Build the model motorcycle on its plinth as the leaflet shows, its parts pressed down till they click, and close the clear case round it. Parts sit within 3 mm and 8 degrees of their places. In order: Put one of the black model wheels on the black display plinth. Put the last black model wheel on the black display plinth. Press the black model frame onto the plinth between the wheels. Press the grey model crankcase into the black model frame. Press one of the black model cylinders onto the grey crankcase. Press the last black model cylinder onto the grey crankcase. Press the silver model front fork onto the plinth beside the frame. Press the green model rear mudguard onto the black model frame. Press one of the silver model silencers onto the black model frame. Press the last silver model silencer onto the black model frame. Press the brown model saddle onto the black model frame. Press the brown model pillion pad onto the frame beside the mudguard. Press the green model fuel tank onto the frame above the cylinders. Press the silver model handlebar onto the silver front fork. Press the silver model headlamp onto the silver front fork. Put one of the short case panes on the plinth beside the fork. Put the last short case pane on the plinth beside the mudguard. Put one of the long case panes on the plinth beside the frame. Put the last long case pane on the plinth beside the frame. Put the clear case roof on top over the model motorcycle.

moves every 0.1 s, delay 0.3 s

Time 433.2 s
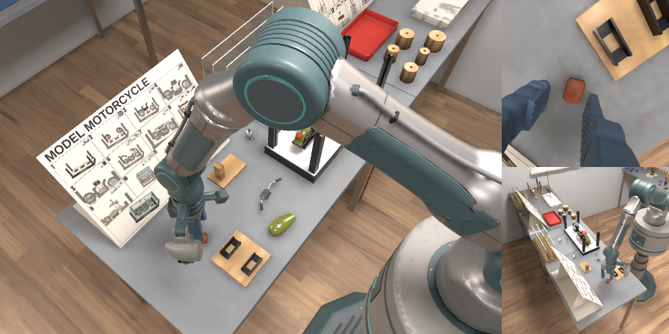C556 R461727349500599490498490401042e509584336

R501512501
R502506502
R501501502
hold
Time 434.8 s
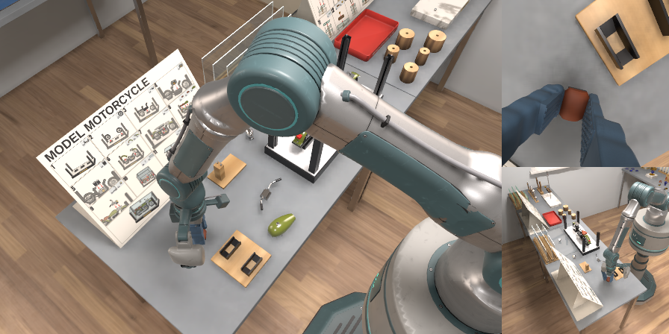C556 R461730349500599490500490401026e507587336

R501438500
R501442500
R501453500
R501467500
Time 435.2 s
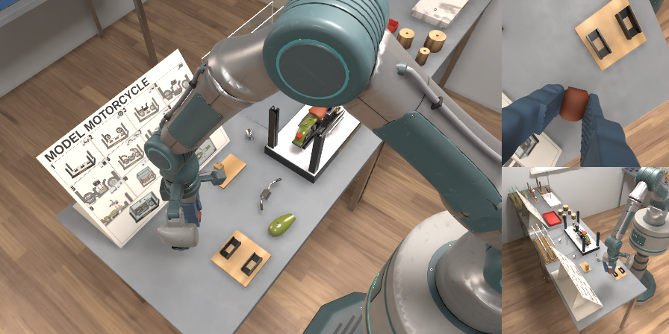C556 R461704349499599490500490401026e517570332

R500483500
hold
R501499500
hold
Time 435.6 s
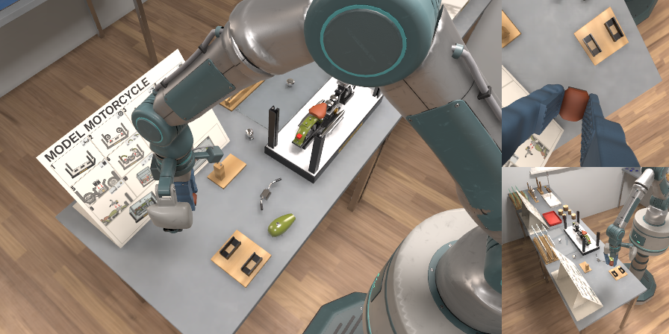C556 R461686349500599490500490401026e526559328

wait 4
R502498500
hold
hold
hold
R501499500 B501498500
B502490500
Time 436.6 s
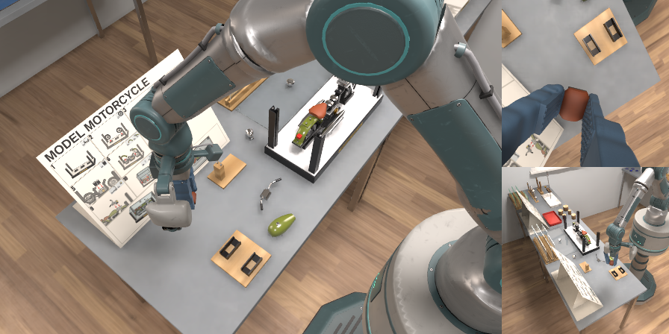C556 R461686349500599490500490401026e526558328

B504478500
B507466500
B509457500
B511449500
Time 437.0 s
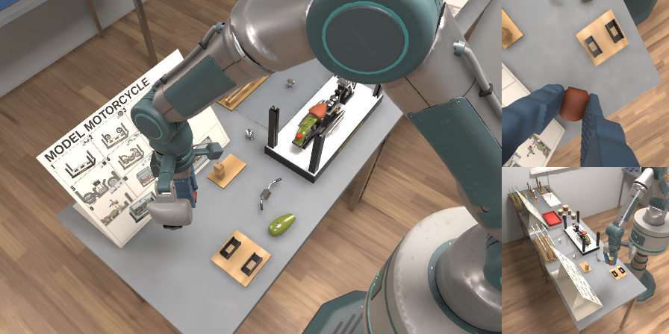C556 R462686351500599490500490400026e527558330

B512442500
B513437500
B514435500
B514435500
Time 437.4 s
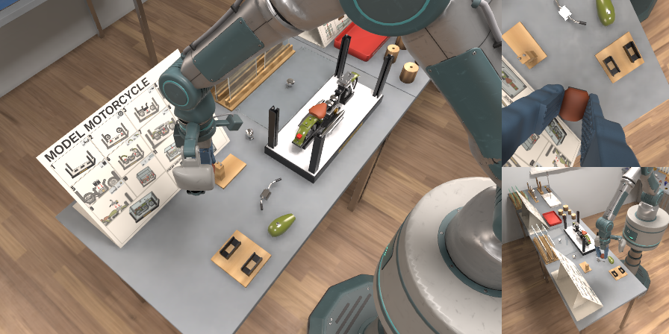C556 R472686369500599490500490401026e535558346

B513437500
B512441500
B511448500
B510456500
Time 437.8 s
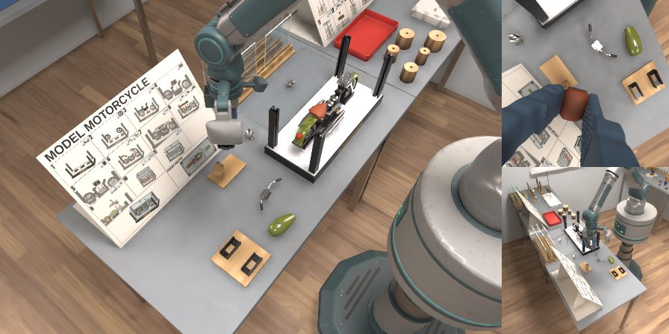C556 R485686394500599489500489401026e548558370

B507466500
B505477500
B502488500
hold
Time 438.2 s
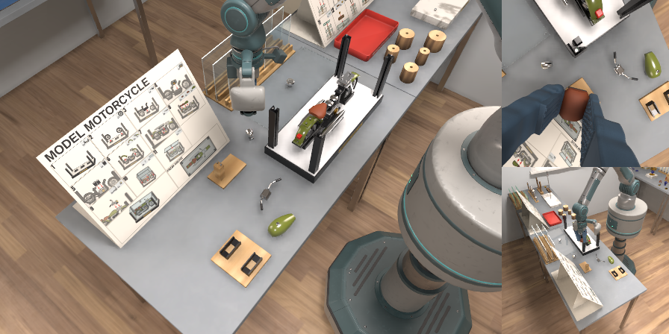C556 R495686413500599489500489401026e559558391

hold
hold
hold
hold
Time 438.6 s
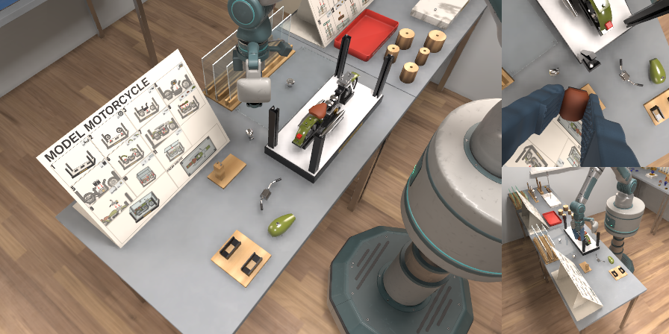C556 R497686417500599490500490401026e562558397

hold
R508493500500496500500
R516488500500490500500
R531490500500481500500
R545497501500472500500
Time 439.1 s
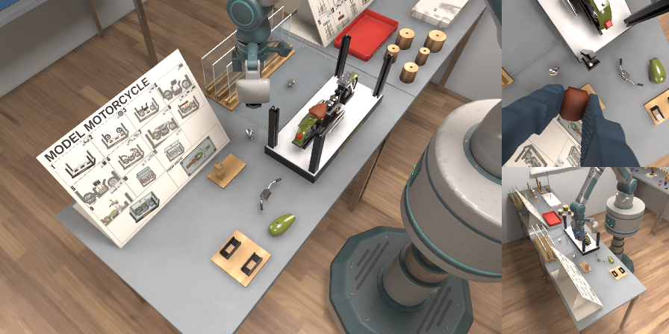C556 R497686417500599490500490401026e562558397

R556505501500464500500
R560511502500461499500
R556516501500464499500
R547520501500469499500
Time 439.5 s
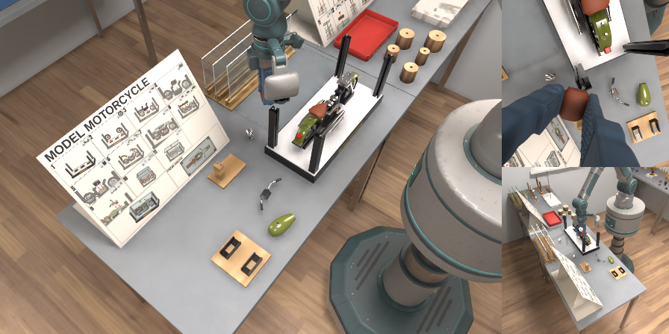C556 R509684417502600490527490404026e568552396

R530523500500480499500
R515523500500491499500
R505514500
R502504499
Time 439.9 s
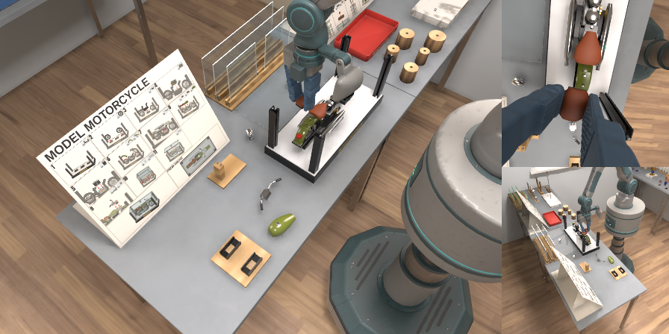C556 R531691418507600493572490431026e575548397

hold
hold
R499510499500500501500
R498520498500499501500
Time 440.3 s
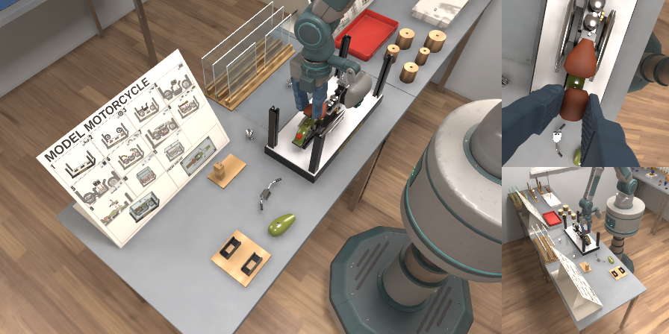C556 R535697418508599494577490437026e572551399

R499520498
R500512499
R501505499
hold
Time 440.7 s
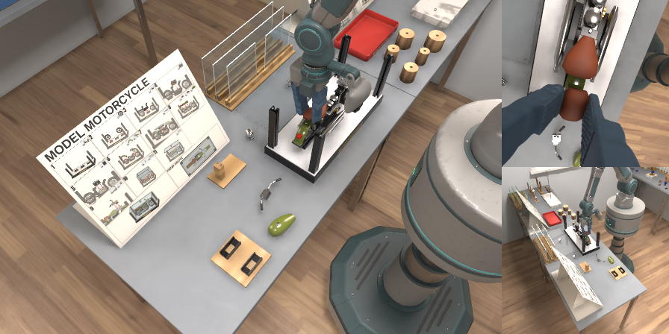C556 R535702417508600494577490437026e569554401

hold
hold
R501503500
R501506500
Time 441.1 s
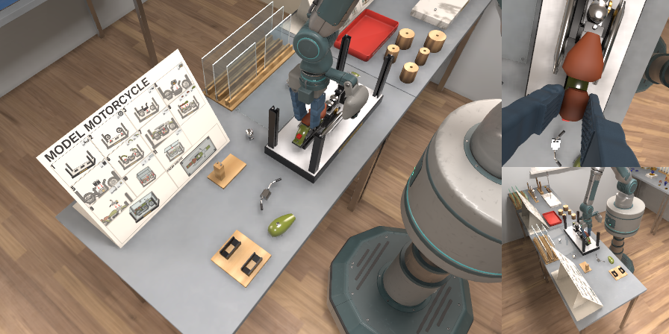C556 R534705417507600494578490438026e566556401

R501505499
R501504499
R501504499500500501500
hold
hold
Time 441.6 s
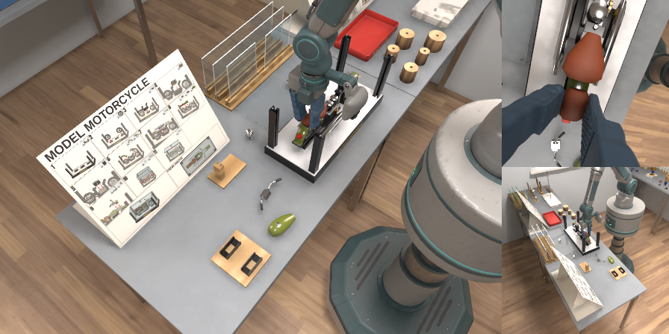C556 R534706417508600494577490438026e566557402

R501502499
R501500500
R501499500
R501498500
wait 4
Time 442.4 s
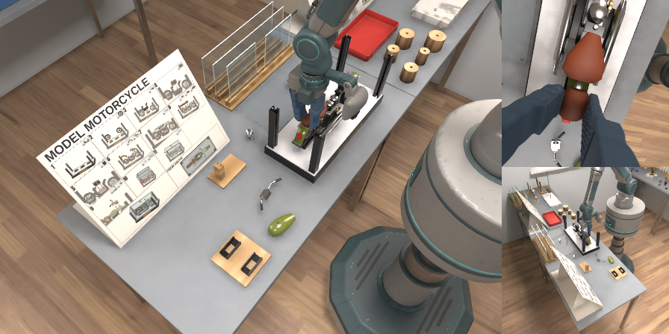C556 R534706417507600494578490438026e566557402

R501499500500500500514
R501499500500500500511
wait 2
R501499499
R503499498
R505498497
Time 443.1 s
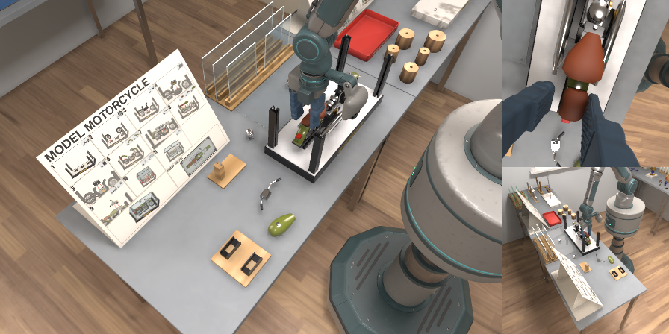C556 R534706417508600494577490438037e566557402

R504489497
R501479498500501501500
R499466496500506501500
R498458493501512500518
